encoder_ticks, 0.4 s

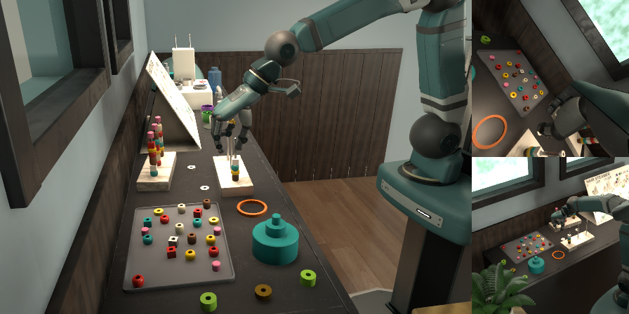R joints 8 5 110 27 -13, 572 -65 148, 0 -13 -99, 100 3 0, 14, tips 15 27 124, 16 67 126, 7 44 74. Torso joints 477. Base. Camera 802 690 454, -28 -88 -39, -95 31 0
2139,2104,3305,2358,1905,14,15,27,124,16,67,126,7,44,74,477,0,0,2048

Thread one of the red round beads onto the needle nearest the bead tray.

2031,2189,3273,2291,1824,14,15,27,124,16,67,126,7,44,73,477,0,0,2048
